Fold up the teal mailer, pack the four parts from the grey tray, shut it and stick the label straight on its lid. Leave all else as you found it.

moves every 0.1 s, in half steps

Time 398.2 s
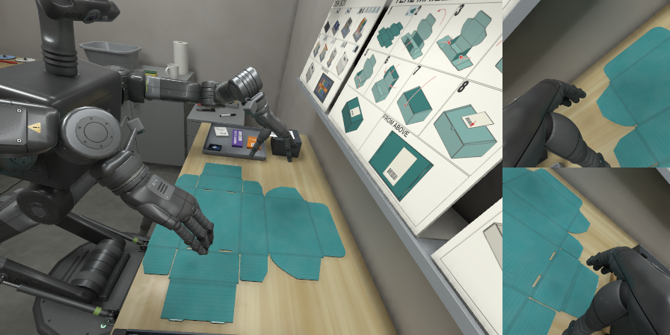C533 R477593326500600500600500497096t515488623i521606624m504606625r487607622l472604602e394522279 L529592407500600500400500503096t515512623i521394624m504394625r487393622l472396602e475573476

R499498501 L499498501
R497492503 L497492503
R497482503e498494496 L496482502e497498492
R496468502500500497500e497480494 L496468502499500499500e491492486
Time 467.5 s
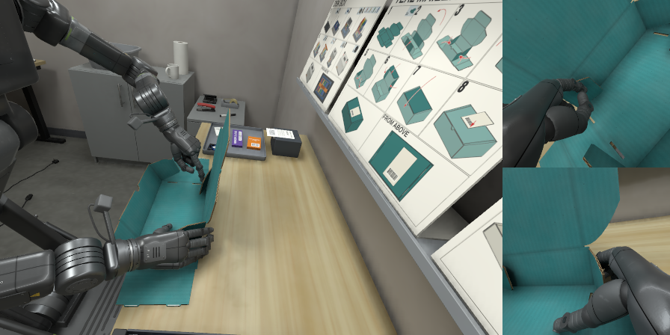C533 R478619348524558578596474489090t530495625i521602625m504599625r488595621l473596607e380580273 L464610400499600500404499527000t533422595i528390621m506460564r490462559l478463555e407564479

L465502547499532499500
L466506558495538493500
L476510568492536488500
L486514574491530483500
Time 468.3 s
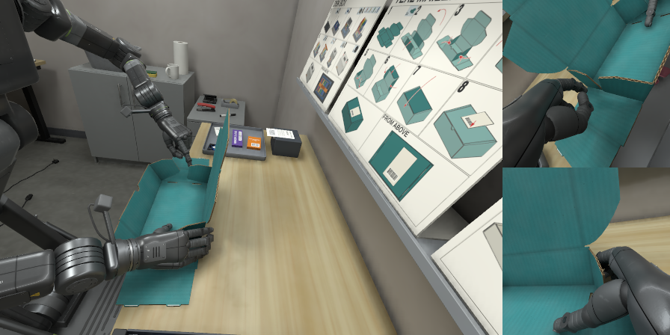C533 R478619348524558577596474489090t530495625i521602625m504599625r488595621l473596607e380580273 L454612420518598490416521550000t533422595i528390621m506460564r490462559l478463555e383555502

L466496510489476474500e435522508
L468496511490476475500e435524503
L469496510489476474500e435530497
L471498508489476474500e433534493
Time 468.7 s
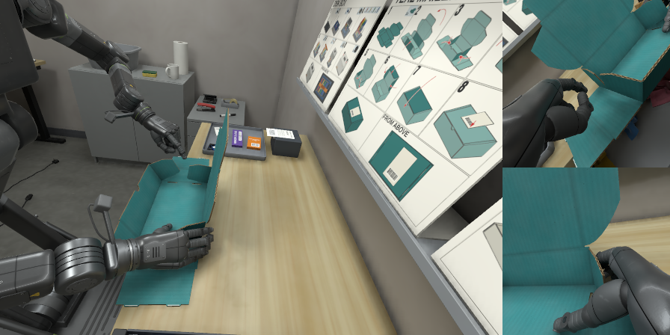C533 R478619348524558577596474489090t530495625i521602625m504599625r488595621l473596607e380580273 L448611422537592488414539534000t533422595i528390621m506460564r490462559l478463555e370559503

L471498508489478474500e434534489
L473496508490478475500
L479496508492480479500
hold
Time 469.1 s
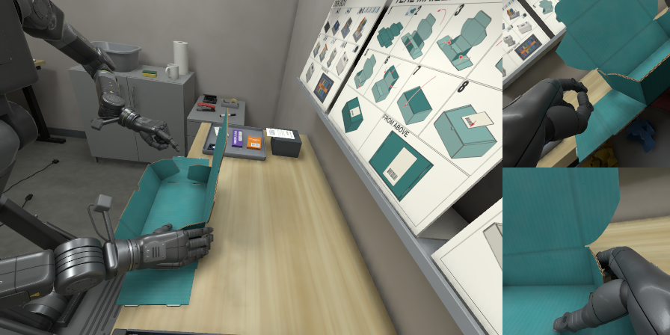C533 R478619348524558577596474489089t530496625i521602625m504599625r488595621l473596607e380580273 L443610424553584488418555518000t533422595i528390621m506460564r490462559l478463555e358565501

L500500503498496496500
L504502501
hold
hold
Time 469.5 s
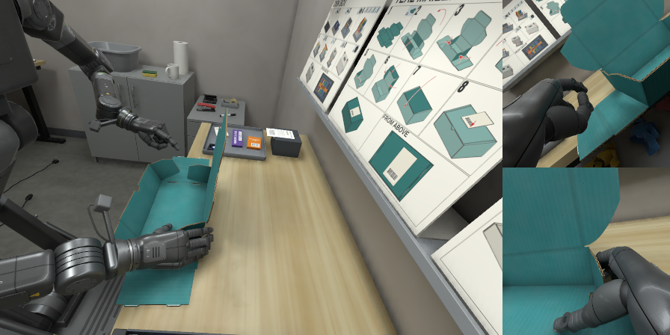C533 R478619348524558577596474489089t530496625i521602625m504599625r488595621l473596607e380580273 L443610424555583488419556516000t533422595i528390621m506460564r490462559l478463555e357566500

hold
Lt500501501
Lt499513514i498501501m500502510r500502504
Lt495537528i495503503m499492538r500502524l502504510
Lt486573529i494504503m499464556r498477556l500495539
Lt487572516i495504502m497441547r497441558l495463553
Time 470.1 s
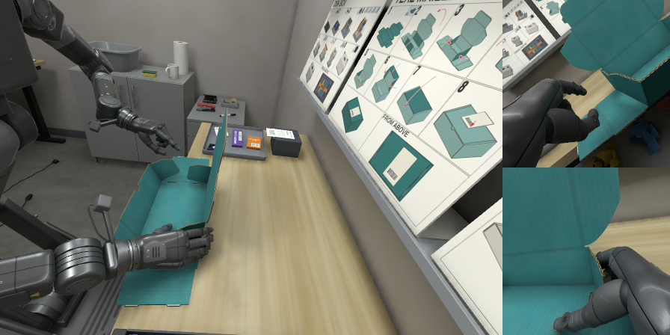C533 R478619348524558577596474489089t530496625i521602625m504599625r488595621l473596607e380580273 L443610424555583488419556517019t528457623i524392623m505453602r490464587l478468570e357566500

Lt487554501i497502501m498443523r498430535l494430534
Lt493526495m501466505l496443510
Lm501485500r500482498l496468494
Lr500494499l499489496
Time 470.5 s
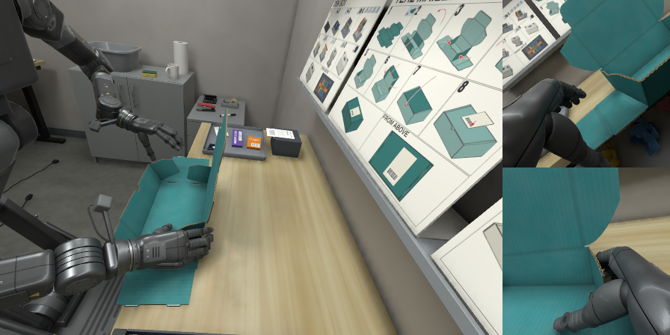C533 R478619348524558577596474489089t530496625i521602625m504599625r488595621l473596607e380580273 L443610424555583488419556517096t516511624i521395624m504396626r488396622l473401605e357566500

Ll499494497
Rt485503500i500497501m500499500
Rt486508501i500494501m500498500
R495522506t486514502i500491502m500496500
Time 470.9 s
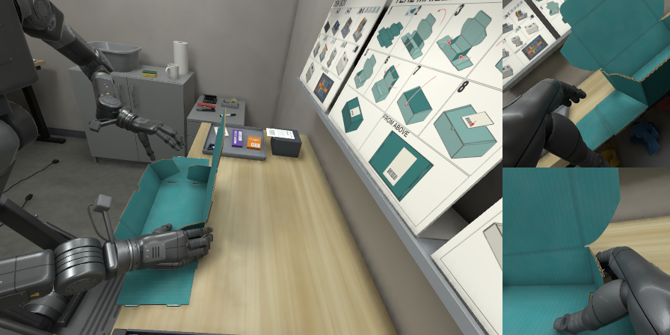C533 R477619348524558577596474489087t530496625i521600625m504597625r488595621l473596606e380580273 L442610424555583488419556517096t515512623i521395625m504394626r488393622l472395602e357566500

Rt486512502i500493502m500497500
Rt486508501i500496501r500498500l499498501
R497520503t485502500i500497500
Rt485500500i500498500m500501500
R494520503t485498500
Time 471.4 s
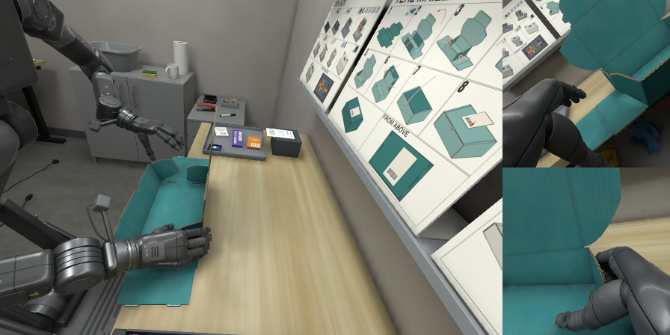C533 R477620349525558577596473489080t530501625i520598626m504595625r488594621l473596606e379581274 L443610424555583488419556517096t515512623i521395625m504394626r488393622l472395602e357566500

Ri501500500m500502500
Rt485497500i501500500
Rt485496500
hold
Rt485495499
Ri501500500 L501502499
L491518492500494492500
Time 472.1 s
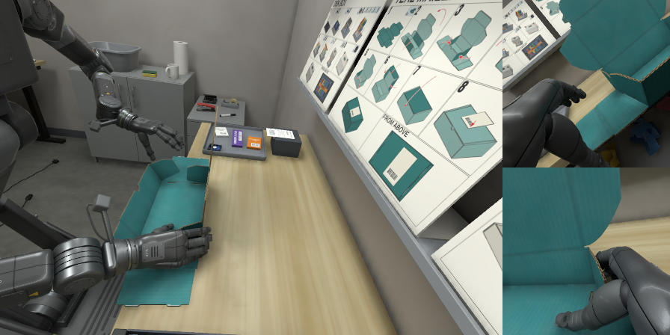C533 R477620349525558577596473489082t530501625i521599625m504597625r488594621l473596606e378581274 L443610424555583488419556517096t515512623i521395625m504394626r488393622l472395602e356566500

L479538484498486479500
L469552477499480472500
L468552476499480469500
L468550476500480470500
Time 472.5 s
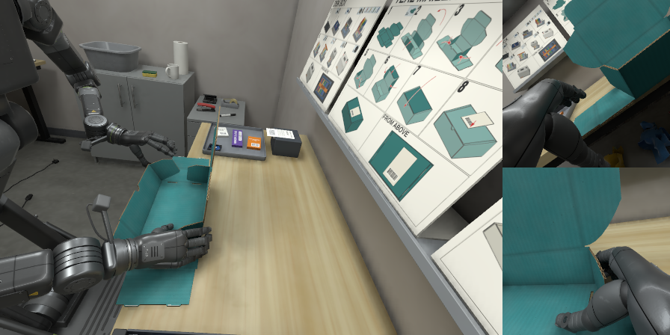C533 R477620349526558577596473489082t530501625i521600625m504597625r488594621l473596606e378581274 L438618421569572494428569507096t515512623i521395625m504394626r488393622l472395602e346578489

Ri500499500 L471550476500480470500
R496522502t485495500 L473550476497480470500
L476550476497482470500
L488552484499488477500
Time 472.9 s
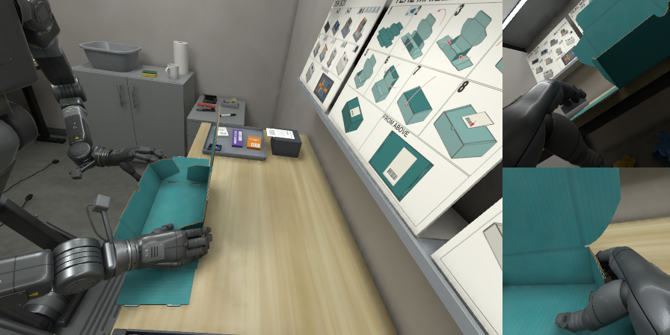C533 R477620349526558577596473489082t530501625i521600625m504597625r488594621l473596606e379581274 L432628416583556504444583497096t515512623i521395625m504394626r488393622l472395602e341588474

L502556491501496484500
L510562498501500490500
L514560499502500491500
L531540501
